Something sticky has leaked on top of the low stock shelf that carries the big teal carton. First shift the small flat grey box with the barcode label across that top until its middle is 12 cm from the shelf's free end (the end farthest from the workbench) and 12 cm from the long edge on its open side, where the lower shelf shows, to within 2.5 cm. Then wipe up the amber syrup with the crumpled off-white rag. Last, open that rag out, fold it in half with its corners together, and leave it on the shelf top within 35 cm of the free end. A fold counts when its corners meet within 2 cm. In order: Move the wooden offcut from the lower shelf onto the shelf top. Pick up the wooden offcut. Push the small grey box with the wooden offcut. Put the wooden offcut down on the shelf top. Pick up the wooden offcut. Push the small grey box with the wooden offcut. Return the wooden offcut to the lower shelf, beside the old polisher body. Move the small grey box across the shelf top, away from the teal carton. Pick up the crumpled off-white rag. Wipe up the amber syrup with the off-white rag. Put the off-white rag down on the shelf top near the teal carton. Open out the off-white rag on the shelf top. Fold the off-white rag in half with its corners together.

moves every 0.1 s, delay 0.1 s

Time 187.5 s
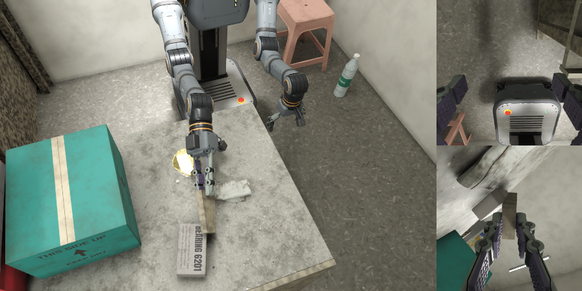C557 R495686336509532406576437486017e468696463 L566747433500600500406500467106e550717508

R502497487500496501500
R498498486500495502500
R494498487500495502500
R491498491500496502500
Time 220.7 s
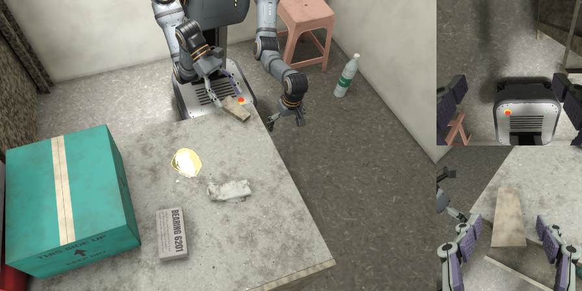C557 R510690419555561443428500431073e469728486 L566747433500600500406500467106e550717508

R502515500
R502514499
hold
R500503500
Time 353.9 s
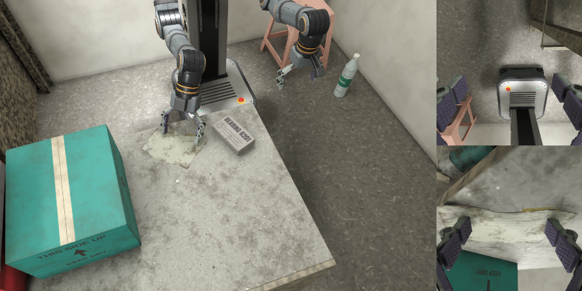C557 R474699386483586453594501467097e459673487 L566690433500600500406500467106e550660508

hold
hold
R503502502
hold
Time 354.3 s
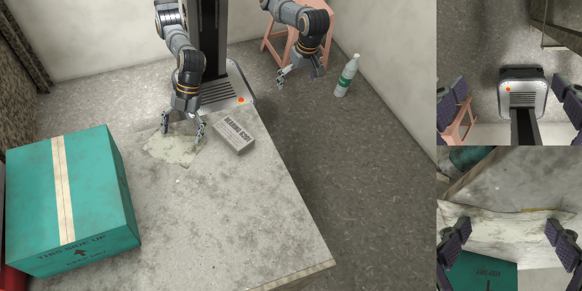C557 R474699386483586453594501467097e460673487 L566690433500600500406500467106e550660508

R503503502
R502503502
hold
hold
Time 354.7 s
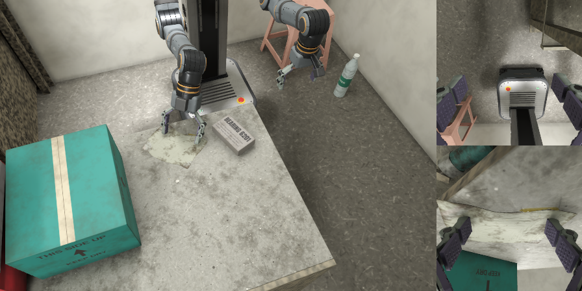C557 R474699386483586453594500467097e460673487 L566690433500600500406500467106e550660508

R503503502
hold
hold
hold
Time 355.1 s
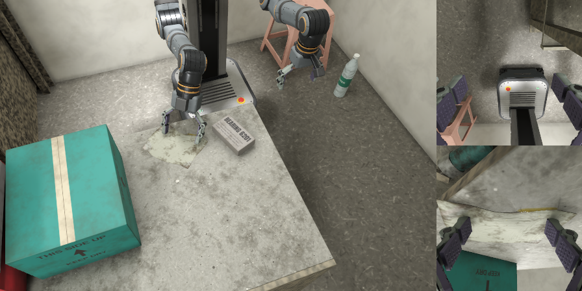C557 R475699386483586453594501467097e460673487 L566690433500600500406500467106e550660508

R502502502
hold
R502503502
R502503502
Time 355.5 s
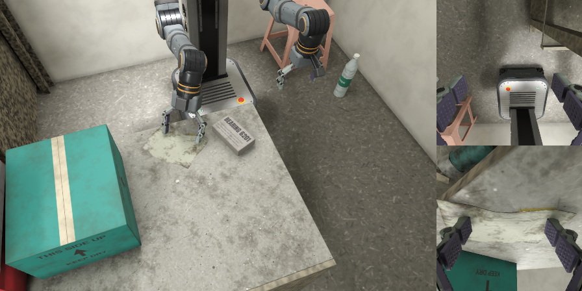C557 R475699386483586453594500467096e460673487 L566690433500600500406500467106e550660508

hold
hold
hold
hold
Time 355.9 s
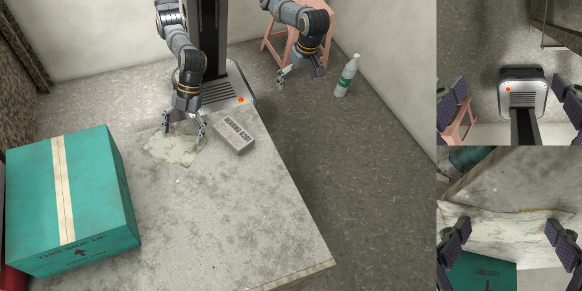C557 R475699386483586453594500467097e460673487 L566690433500600500406500467106e550660508

hold
hold
hold
hold
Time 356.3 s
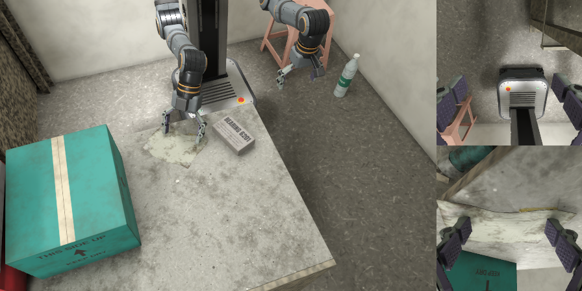C557 R475699386483586453594500467097e460673487 L566690433500600500406500467106e550660508

hold
R502502502
hold
hold
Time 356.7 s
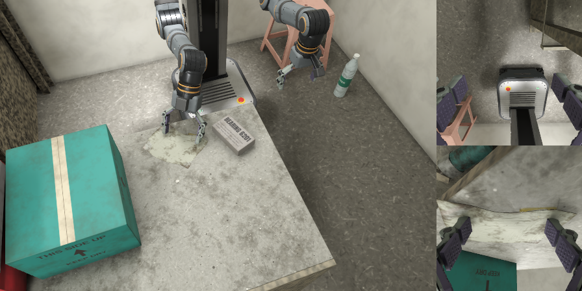C557 R475699386483586453594500467096e460673487 L566690433500600500406500467106e550660508

R502503502
hold
R502503503
R502502503
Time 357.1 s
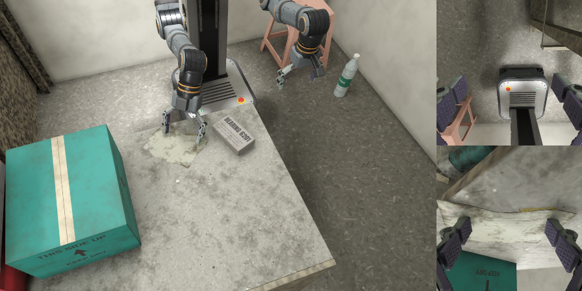C557 R475699386483586453594500467096e460674487 L566690433500600500406500467106e550660508

hold
hold
R501503502
hold
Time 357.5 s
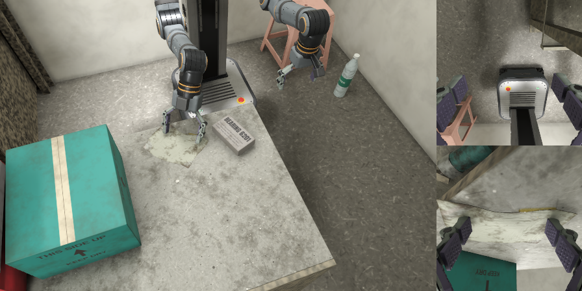C557 R475699386483586453594500467096e460674487 L566690433500600500406500467106e550660508

hold
R502503503
hold
hold
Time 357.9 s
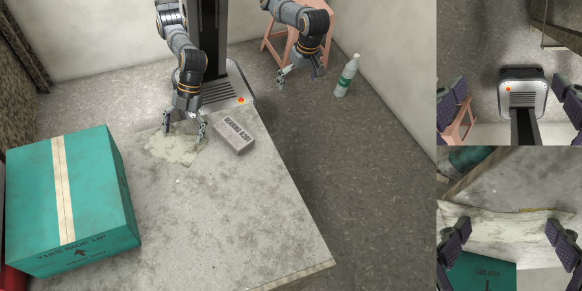C557 R475699386483586453594500467096e460674487 L566690433500600500406500467106e550660508

R501502502
hold
R501502503
hold
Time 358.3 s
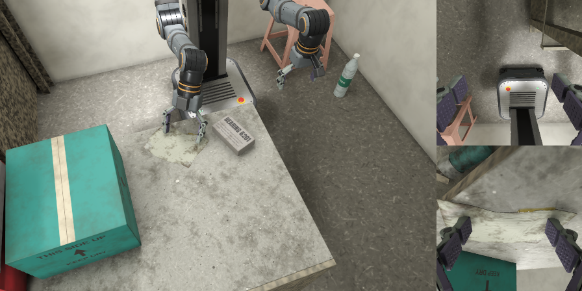C557 R475699386483586453594500467096e460674487 L566690433500600500406500467106e550660508

hold
R501503502
hold
R501503502
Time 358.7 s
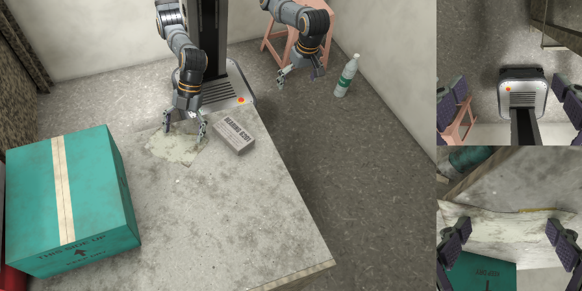C557 R475699387483586453594500467096e460674488 L566690433500600500406500467106e550660508

hold
R502502503
hold
R501503503
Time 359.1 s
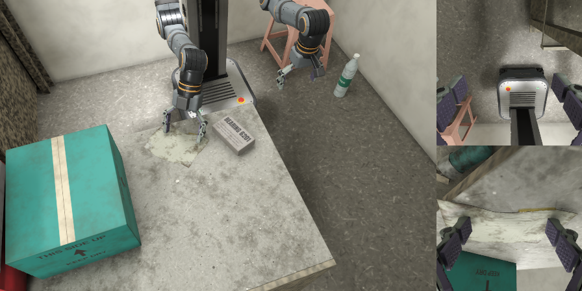C557 R475699387483586453594500467096e460674488 L566690433500600500406500467106e550660508

hold
R501503502
hold
R501503503
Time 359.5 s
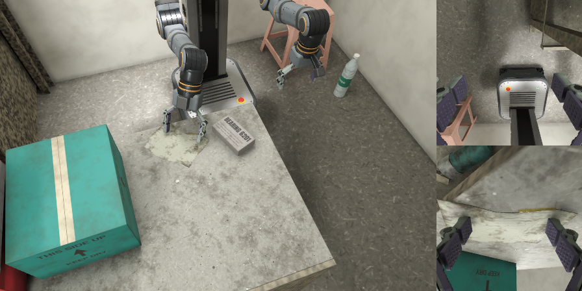C557 R475699387483586452594500467096e460674488 L566690433500600500406500467106e550660508

hold
hold
hold
R501503503
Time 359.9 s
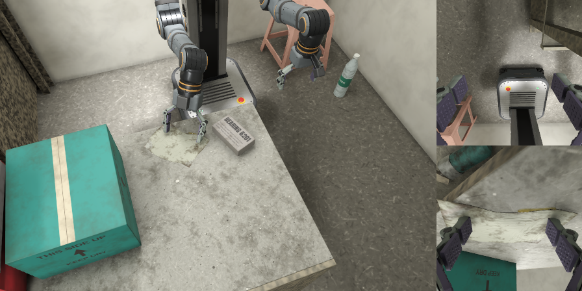C557 R475699387483586452594500467096e460674488 L566690433500600500406500467106e550660508

hold
hold
hold
hold
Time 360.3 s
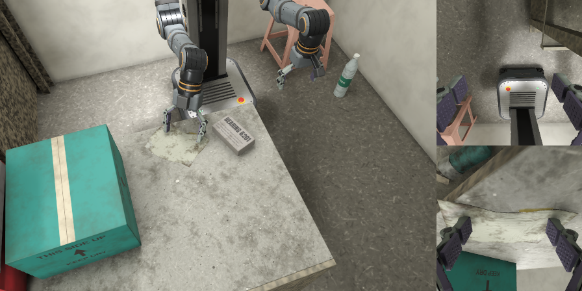C557 R476699387483586452594500467096e460674488 L566690433500600500406500467106e550660508

R501503503
hold
R502503503
hold
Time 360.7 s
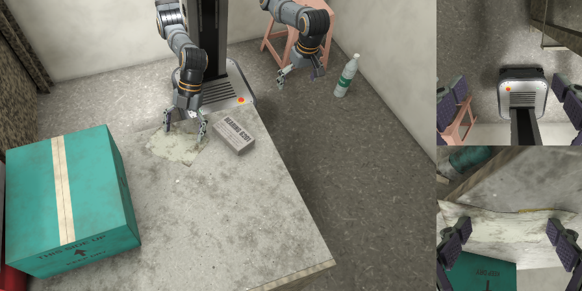C557 R476699387483586452594500467096e460674488 L566690433500600500406500467106e550660508

hold
hold
hold
hold
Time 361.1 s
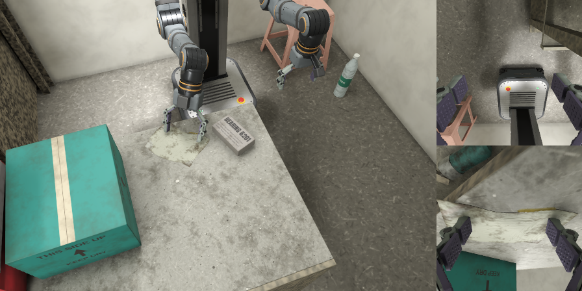C557 R476699388483586452594500467096e461674488 L566690433500600500406500467106e550660508

hold
hold
hold
hold
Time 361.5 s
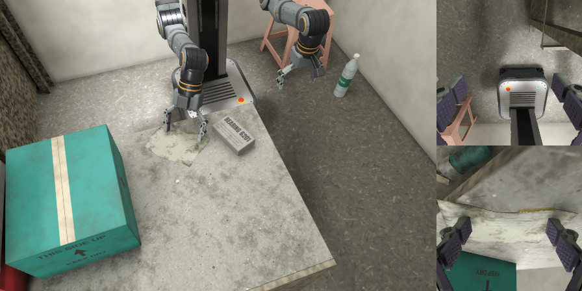C557 R476699388483586452594500467096e461674488 L566690433500600500406500467106e550660508

R502503502501501499500
R503503502
hold
R503503502501501499500
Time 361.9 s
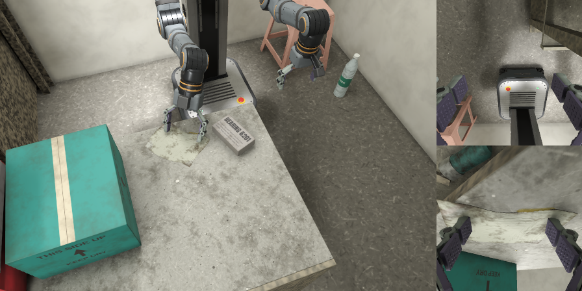C557 R476699388483587453594500466097e461674488 L566690433500600500406500467106e550660508

R504503502
R504503502501501498500
R504503501501501498500
R504503501
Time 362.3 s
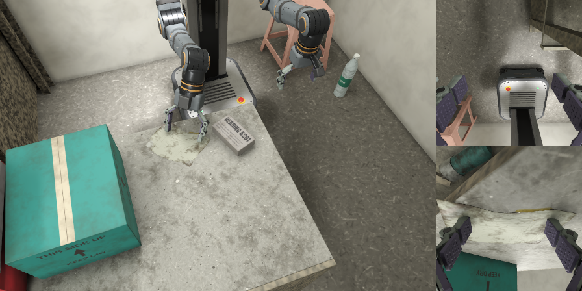C557 R477699388483587454594500465097e462674488 L566690433500600500406500467106e550660508

R504502501501501499500
R504502501501501499500
R504503501501502498500
hold
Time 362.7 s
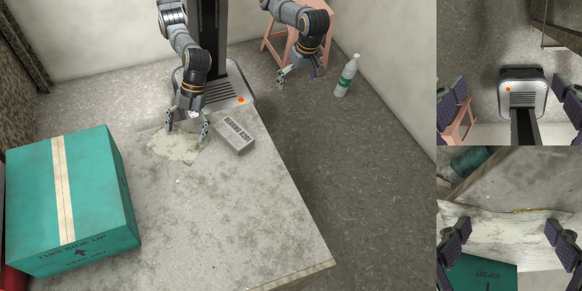C557 R477699388482587455593501464096e462673487 L566690433500600500406500467106e550660508

R503503501
R504503502501501499500
hold
R504502501501501498500
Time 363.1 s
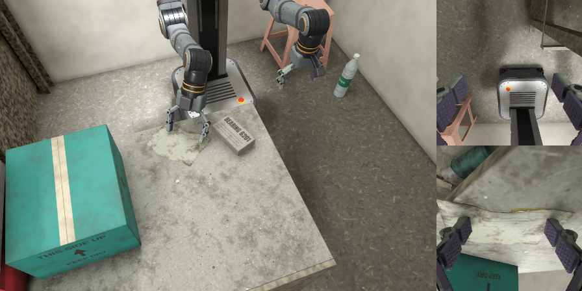C557 R478699388481588456593501463097e463673487 L566690433500600500406500467106e550660508

R504502501501501498500
hold
R504503501
R503503501500501498500
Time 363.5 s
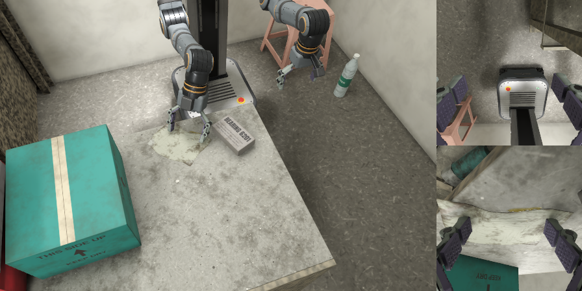C557 R479699388482588457592501462096e464672486 L566690433500600500406500467106e550660508

R504502501
R504502501501502498500
R504503501
hold
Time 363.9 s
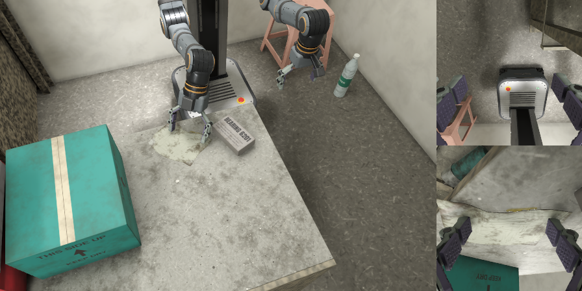C557 R479699387481589458592500460097e464672486 L566690433500600500406500467106e550660508

R503502501500501499500
R504502501
R504503501501501498500
R504503501501501498500
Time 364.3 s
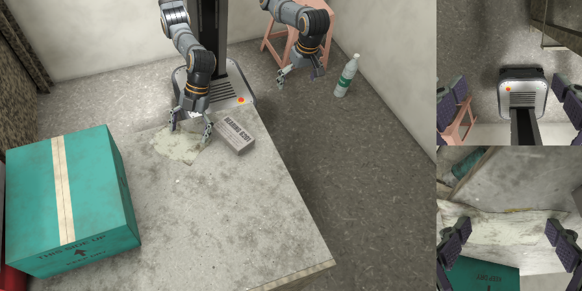C557 R480699387481589458591501459097e465671485 L566690433500600500406500467106e550660508

R504502501
R504502501501502498500
R504502501
hold
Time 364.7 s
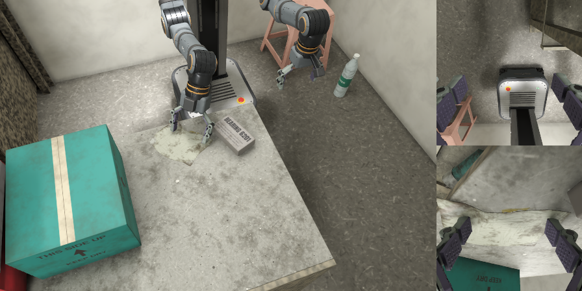C557 R481699387481589460591500458097e465670485 L566690433500600500406500467106e550660508

R504503501500501499500
hold
R504502501500501499500
R504502501501501498500
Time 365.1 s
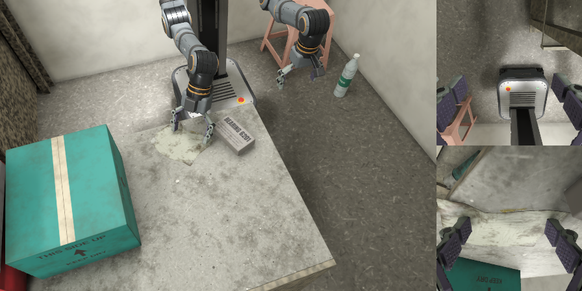C557 R481699387480590460590501457097e466670484 L566690433500600500406500467106e550660508

hold
R504503501501501498500
hold
R504502501500502499500
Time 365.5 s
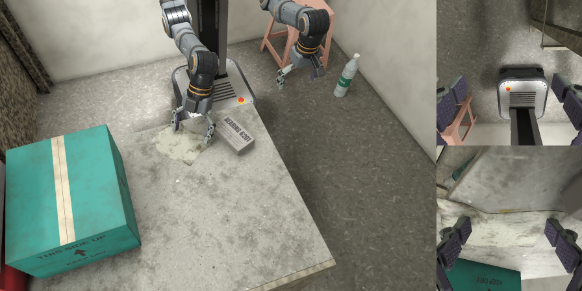C557 R482699387481590461590501456097e467669483 L566690433500600500406500467106e550660508

hold
R504502501
R503503501501501498500
R503503501
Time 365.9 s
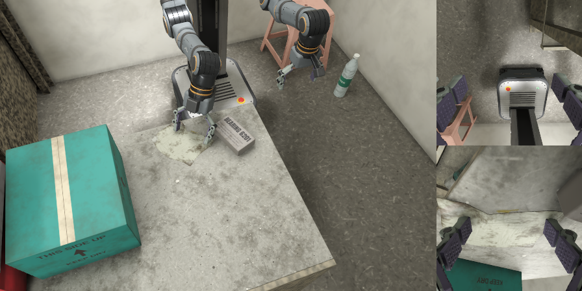C557 R483699387480590462589501455096e467668483 L566690433500600500406500467106e550660508

hold
hold
hold
hold
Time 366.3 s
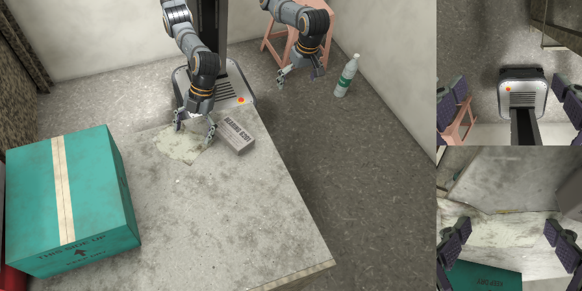C557 R483699387480591463589501454097e468668483 L566690433500600500406500467106e550660508

hold
R502502501
hold
R503503501
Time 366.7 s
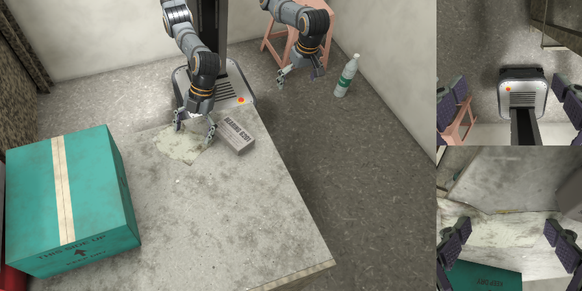C557 R483699387480591463589501454097e468668483 L566690433500600500406500467106e550660508

R503503500500501499500
R504502500
R504502500
R504502500499501498500
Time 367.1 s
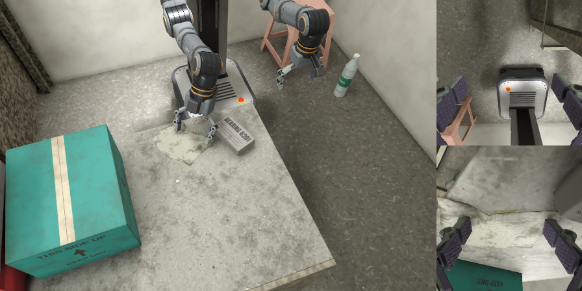C557 R483699387479591463588501453096e468667482 L566690433500600500406500467106e550660508

R503503500
R503503500500502498500
R504503500
R504502500
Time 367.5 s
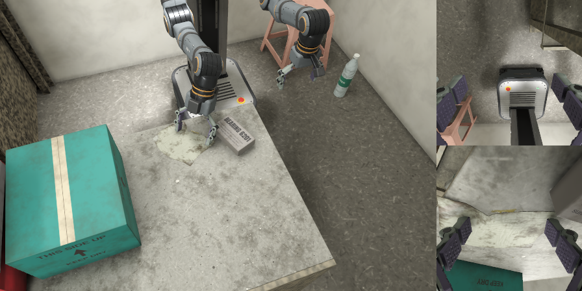C557 R484699387479591463588501452097e468667482 L566690433500600500406500467106e550660508

R504502500500501499500
R504503500
hold
R503502500500501499500
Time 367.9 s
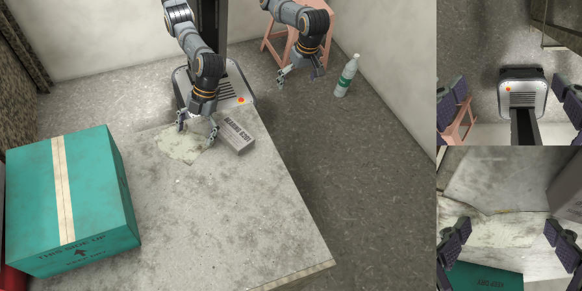C557 R485699386479591464587501451097e469666481 L566690433500600500406500467106e550660508

R503502500
R504502500
R504503500499501499500
hold
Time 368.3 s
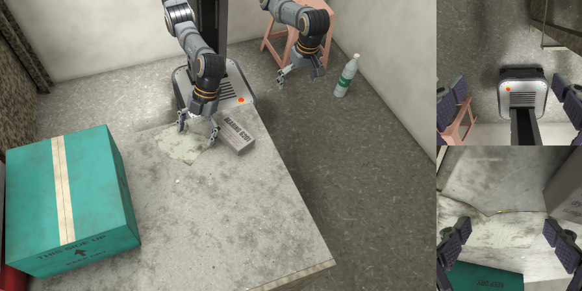C557 R485699386479591465587501450096e470665481 L566690433500600500406500467106e550660508

R503502500
R503502500500501498500
R504503499
R503503500500502498500
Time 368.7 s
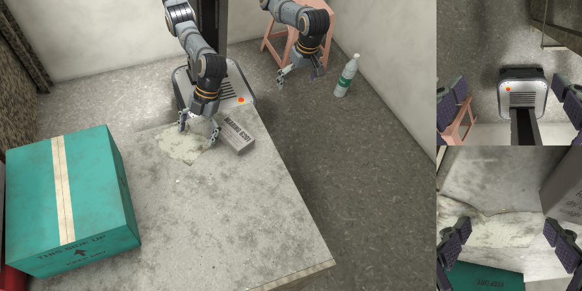C557 R486699386478591464586501449097e470665481 L566690433500600500406500467106e550660508

R503503500
R503502500
R504502500500501499500
R504502500
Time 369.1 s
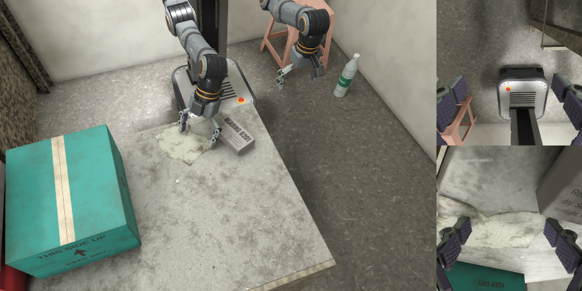C557 R486699385478591465585501448097e471664480 L566690433500600500406500467106e550660508

R504503500500501499500
R503502500
R503502500500501499500
R503502500
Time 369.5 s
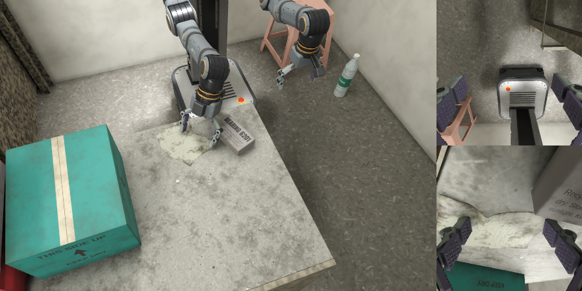C557 R487699385477591466585501447096e471663479 L566690433500600500406500467106e550660508

R504503500499501499500
R504502500499501499500
hold
R503503500500501498500
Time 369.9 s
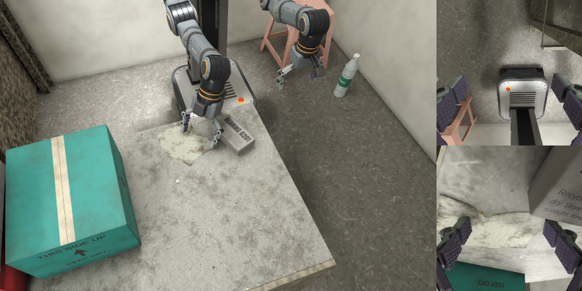C557 R488699385477591466584501446097e472663479 L566690433500600500406500467106e550660508

R503503499500501498500
R503502499
R504502500500501499500
R504502500500501499500
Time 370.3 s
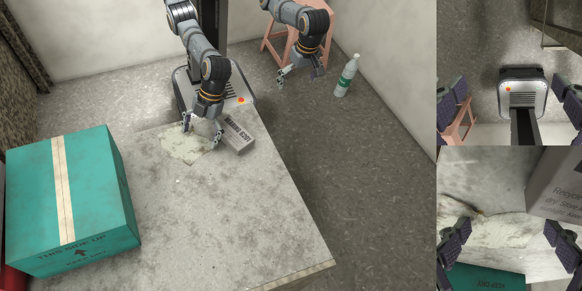C557 R488699384477591466584501445097e472662478 L566690433500600500406500467106e550660508

R504503500500502499500
hold
hold
hold
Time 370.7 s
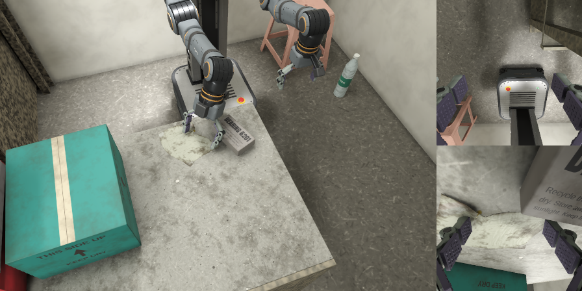C557 R489699384476591467583501444097e473661478 L566690433500600500406500467106e550660508

hold
hold
hold
hold
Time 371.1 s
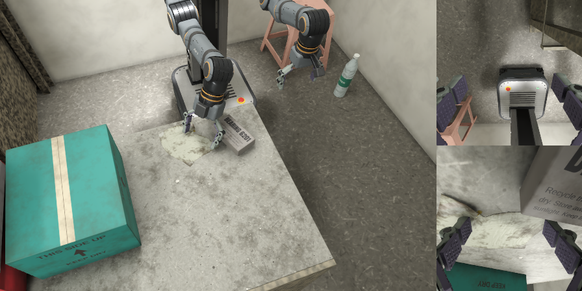C557 R489699384476591467583501444097e473661478 L566690433500600500406500467106e550660508

hold
R502503501
hold
R501503502
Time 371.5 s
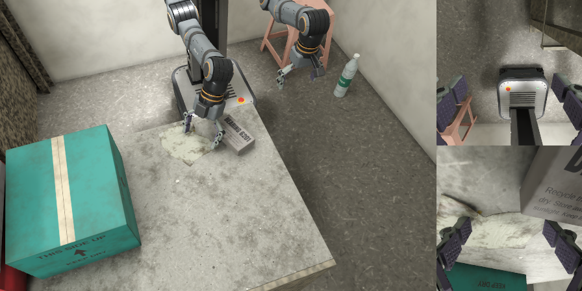C557 R489700384476591467583501444097e473661478 L566690433500600500406500467106e550660508

R500503502
R499504503
R498504503
R498504503500499499500
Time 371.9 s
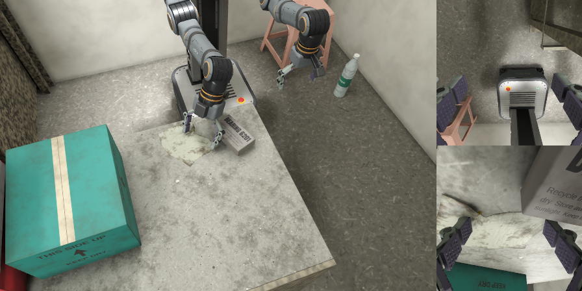C557 R489699384477591467583501444097e473661478 L566690433500600500406500467106e550660508

R497504503
R497504504
R496504504
hold
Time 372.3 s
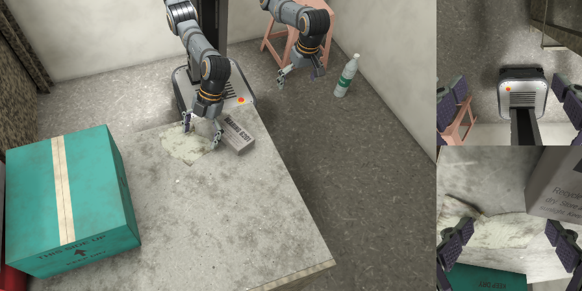C557 R488699385478591466583499444097e472662479 L566690433500600500406500467106e550660508

R496504503
R496504503501499501503
R495505504
R495504504
